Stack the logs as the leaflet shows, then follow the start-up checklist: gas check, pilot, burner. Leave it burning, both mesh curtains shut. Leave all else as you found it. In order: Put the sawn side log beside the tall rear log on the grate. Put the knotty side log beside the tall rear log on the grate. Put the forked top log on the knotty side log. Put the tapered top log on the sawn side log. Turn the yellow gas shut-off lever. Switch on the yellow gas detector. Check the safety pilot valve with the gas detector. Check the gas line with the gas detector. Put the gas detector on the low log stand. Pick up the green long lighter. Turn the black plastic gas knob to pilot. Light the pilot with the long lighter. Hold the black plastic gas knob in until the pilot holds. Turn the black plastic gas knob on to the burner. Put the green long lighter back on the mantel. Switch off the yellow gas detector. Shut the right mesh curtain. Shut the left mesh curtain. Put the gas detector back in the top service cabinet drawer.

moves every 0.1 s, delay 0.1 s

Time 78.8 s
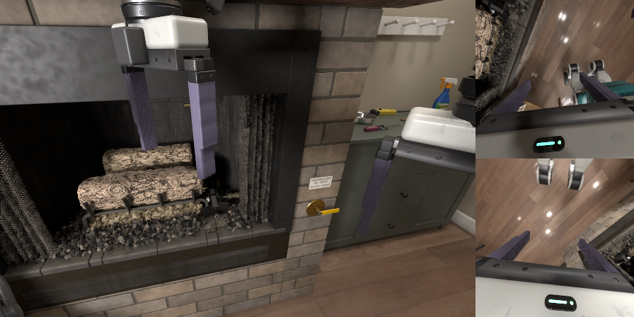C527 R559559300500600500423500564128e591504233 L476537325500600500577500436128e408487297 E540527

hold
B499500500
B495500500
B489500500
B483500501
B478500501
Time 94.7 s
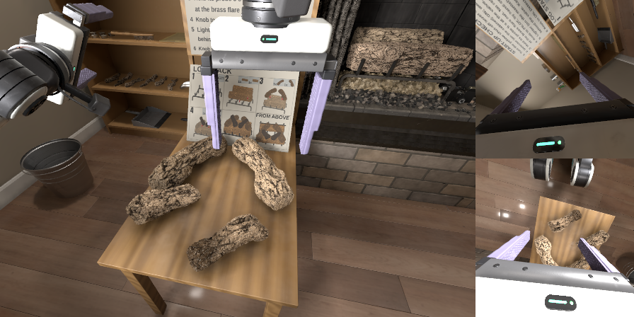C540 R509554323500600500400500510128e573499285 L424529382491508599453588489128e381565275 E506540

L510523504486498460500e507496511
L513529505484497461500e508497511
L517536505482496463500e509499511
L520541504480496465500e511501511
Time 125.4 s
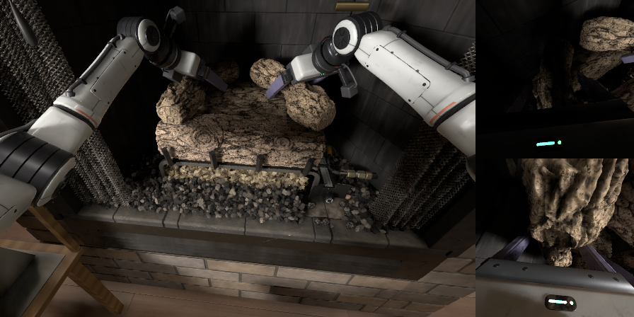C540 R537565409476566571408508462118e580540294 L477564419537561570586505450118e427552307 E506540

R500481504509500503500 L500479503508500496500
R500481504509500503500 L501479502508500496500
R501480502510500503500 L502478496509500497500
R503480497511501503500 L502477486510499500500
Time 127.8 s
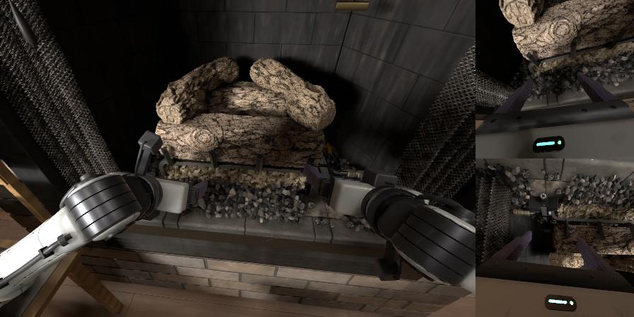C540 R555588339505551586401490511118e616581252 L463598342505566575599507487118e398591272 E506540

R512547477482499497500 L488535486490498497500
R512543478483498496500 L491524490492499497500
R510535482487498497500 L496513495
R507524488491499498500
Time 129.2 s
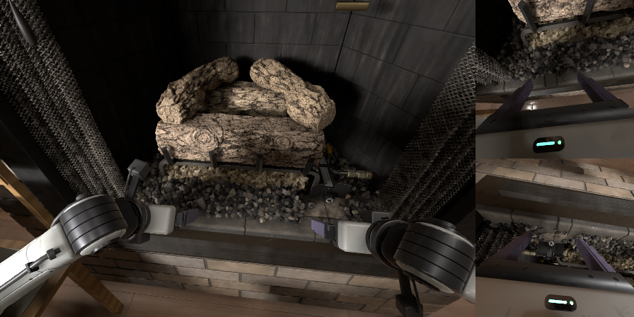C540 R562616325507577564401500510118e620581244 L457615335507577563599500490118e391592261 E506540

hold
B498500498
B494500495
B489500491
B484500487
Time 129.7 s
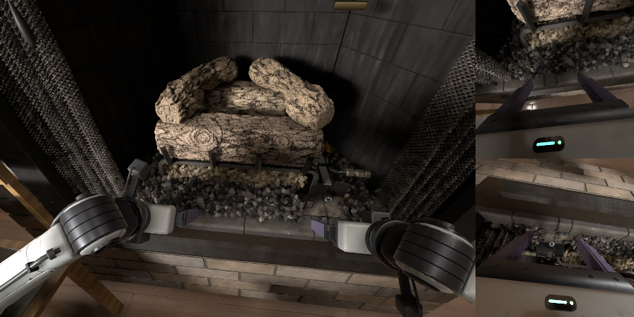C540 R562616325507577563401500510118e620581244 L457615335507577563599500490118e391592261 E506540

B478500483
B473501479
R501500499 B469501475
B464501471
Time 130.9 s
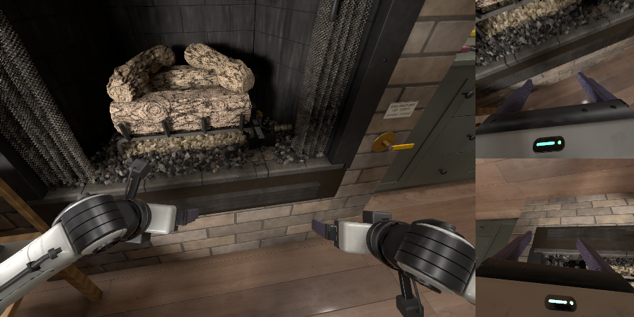C540 R562616325506577564401500510118e620581244 L458615335507577563599500490118e392592261 E506540

B434504446
B431503445
B430503444
B429504443
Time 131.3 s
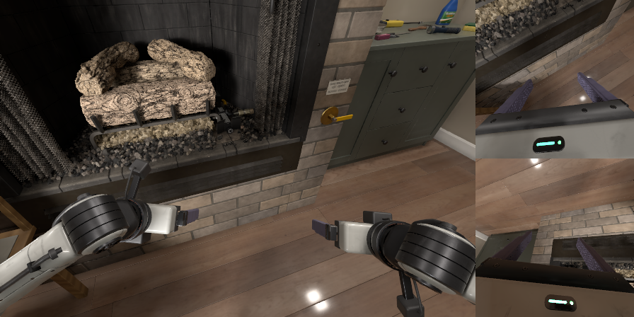C540 R562616325506577564401500510118e620581243 L458615335506577563599500490118e392592261 E506540

B428504442
B427504441
B426504441
L500500500 B426504441
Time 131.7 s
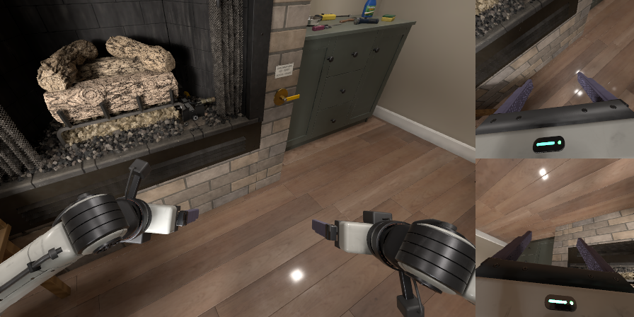C540 R562616325506577564401500510118e620581244 L458615335506577563599500490118e392592262 E506540

B427504442
B429504442
B430504443
B431503444
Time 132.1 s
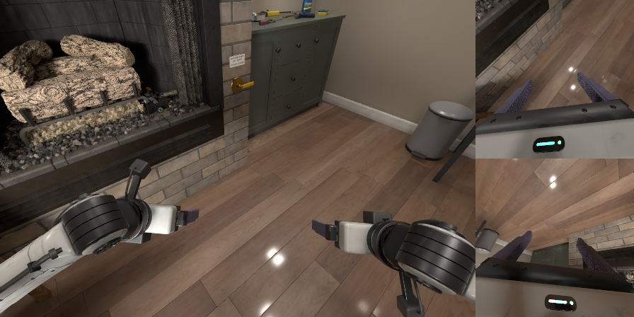C540 R562616325506577564401500510118e620581244 L458615336506577563599500490118e392592262 E506540

B432503446
B434503448
B437503450
B440503452
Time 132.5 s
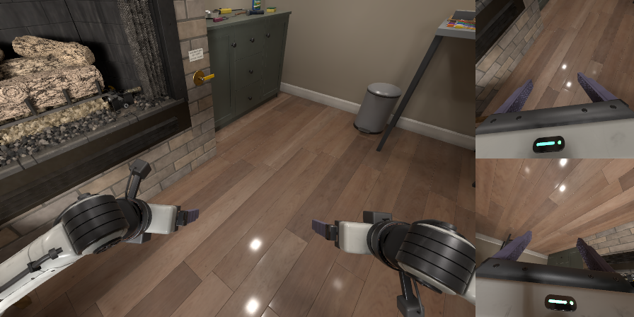C540 R562616325506577564401500510118e620581244 L458615336506577563599500490118e392592262 E506540

B444503454
B447502457
B450502460
B454501463
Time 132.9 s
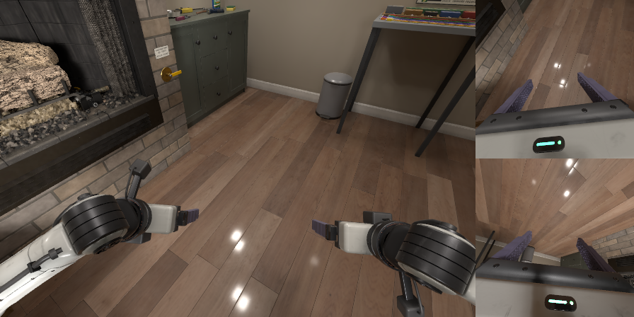C540 R562616325506577564401500510118e620581243 L458615335506577563599500490118e392592262 E506540

B458501466
B463501470
R499500500 L499500500 B467501474
B472501477
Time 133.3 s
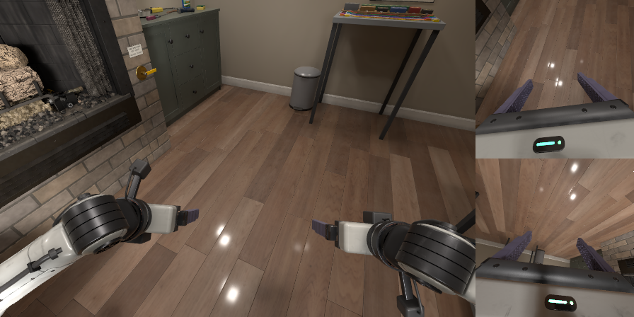C540 R562616325506577564401500510118e620581241 L458615336506577563599500490118e392592261 E506540

B476500481
R500500501 B481500485
B486500489
B492500493
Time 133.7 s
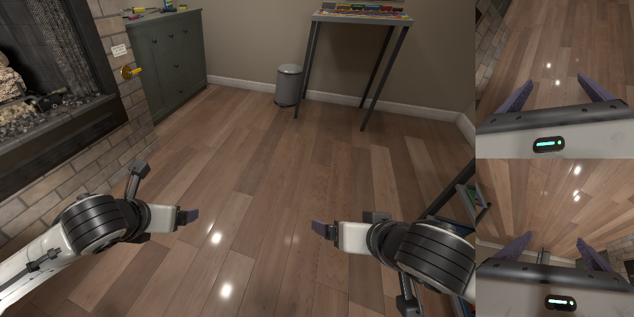C540 R562616325506577564401500510118e620581244 L458615336506577563599500490118e391592261 E506540

B496500498
B495500507
B488500522
R499499500 L499500499 B479499538
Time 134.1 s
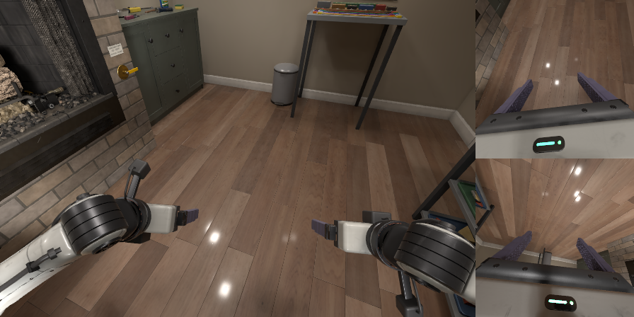C540 R562616325507577564401500510118e620581244 L458615335507577563599500490118e391592261 E506540

R498499500500499500500 B471499551
L499500499 B466498561
B463498567
R500500500 B462498568
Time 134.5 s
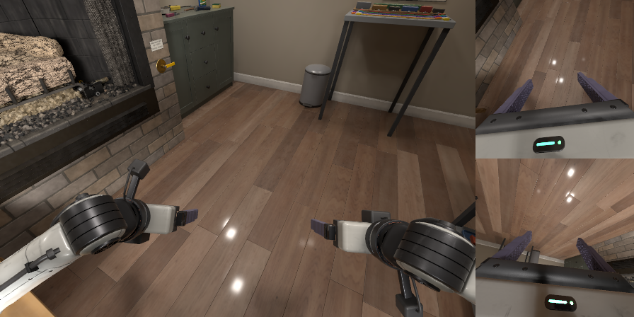C540 R562616326506577564400500509118e620581244 L457615335507577563599500490118e391592261 E506540

L500499500500499500500 B464498564
Le499497502 B468498557
B475498546
B483499531
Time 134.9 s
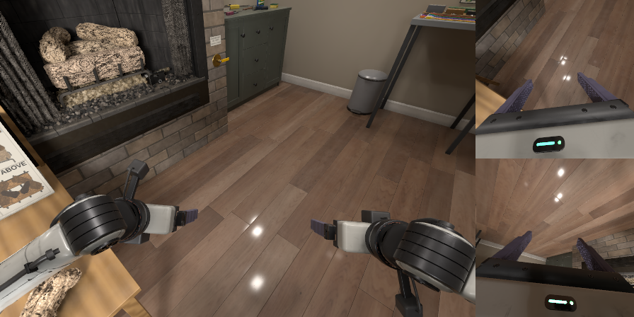C540 R562616326506577564400500509118e620581244 L457615335506577563600500491118e391592261 E506540

R501501500 B492500515
L501501501 B499500507
R501500500 B503500511
B505500523
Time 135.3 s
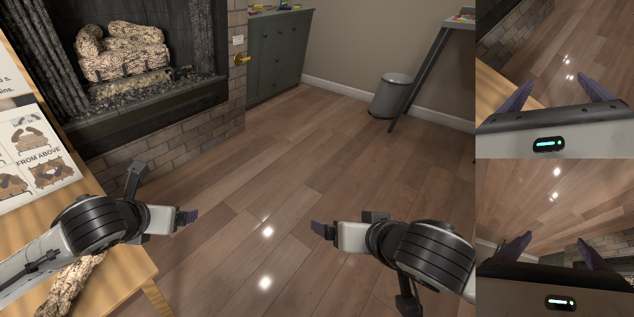C540 R562616326506577564400500509118e620581244 L457615335506577563600500491118e391591261 E506540

B506500535
L499500500 B507501545
R499500500 B508501553
B510501561
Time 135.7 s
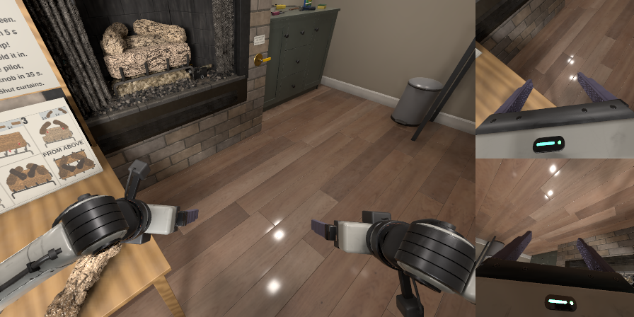C540 R562616326506577564400500509118e620581244 L457615335506577563600500491118e391591262 E506540

B511500568
R500500501 B512500573
L499500499 B512501575
B513501577
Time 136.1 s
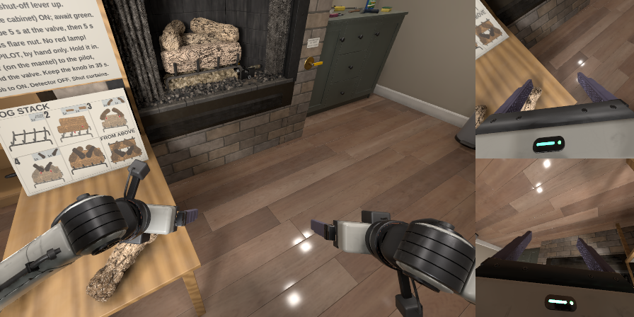C540 R562616326506577564400500509118e620581244 L457615335506577563600500491118e391591261 E506540

R499500500 B513501577
B512501575
B512501571
B511501566
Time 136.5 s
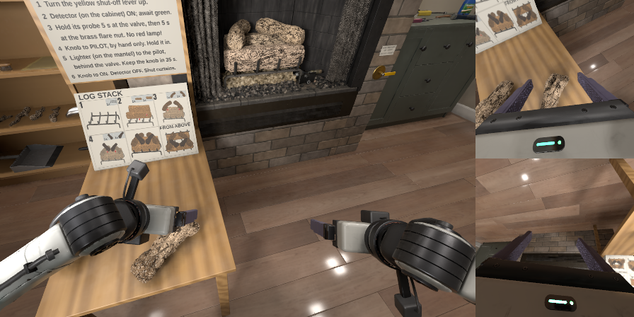C540 R562616326506577563400500509118e620581244 L457615335506577563600500491118e390591261 E506540

B510501560
B508500552
R501500499 L501500501 B507500543
B506500533
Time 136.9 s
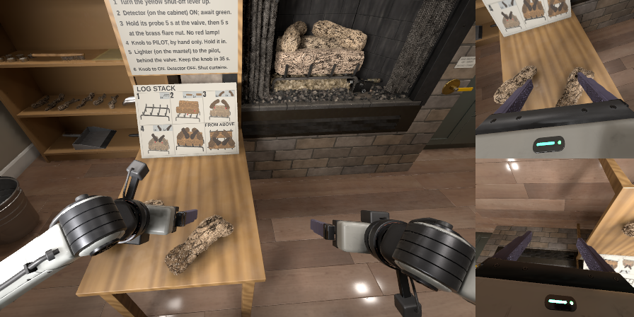C540 R562616326506577563400500509118e620581244 L457615335506577563600500491118e391591261 E506540

B504500522
L501500500 B502500511
R501500499
hold
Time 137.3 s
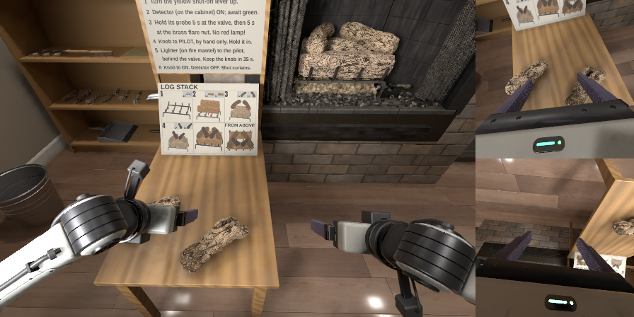C540 R562616326506577563400500509118e620581244 L457615335506577563600500491118e391591261 E506540

hold
L500500500500501500500
hold
hold
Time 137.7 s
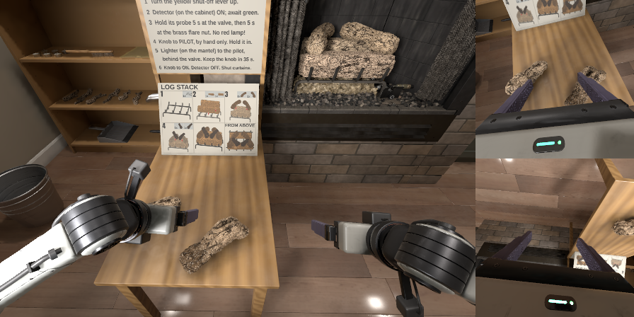C540 R562616325506577564400500509118e620581244 L457615335506577563600500490118e391591261 E506540

R499500500500499500462 L499501501500501500475
R494501501500495499500 L494503504497504499500
R488502502500491498500 L488505507495507499500
R483503503499486497500 L483507512493511498500
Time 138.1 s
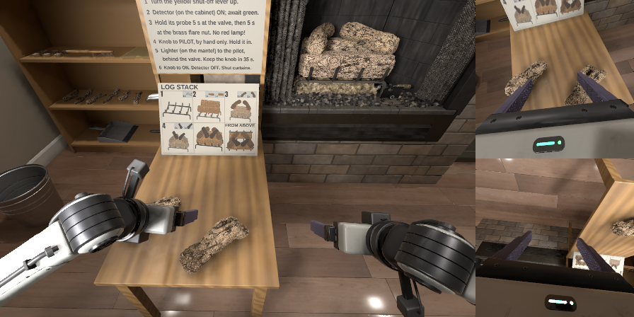C540 R561616325504577564400501506117e620581244 L456616336509578562599499487116e389590261 E506540

R480503504499483497500 L480508515491513497500
R479503504499482497500 L479507519490514496500
R479503503500482496500 L479506522491514496500
R478504503500483496500 L480507524491514496500
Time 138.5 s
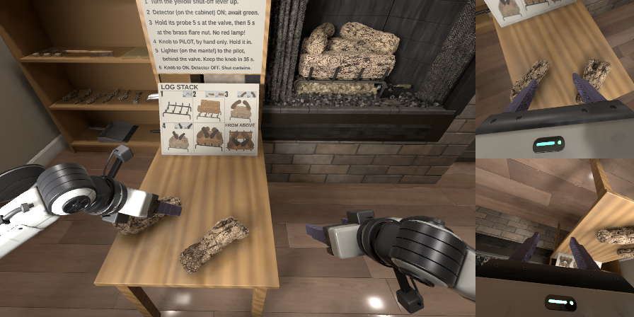C540 R553618327493578562402505482080e620580246 L448619343522585548595492470093e381581260 E506540

R478504503499483497500 L481507524490514496500
R479503503499482497500 L482507523490513496500
R479504503499482497500 L483508522491513495500
R479504503499482497500 L482509520491514496500
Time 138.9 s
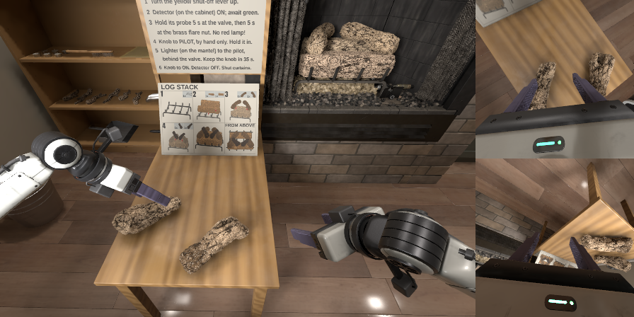C540 R542619328480579557412511454080e618579251 L439622354538589527584479451093e384577270 E506540

R479503502500482497500 L482510517491514497500
R479503502500483497500 L483511511491514497500
R479504502499483496500 L482512505491513498500
R479504502499482496500 L482513499491513499500
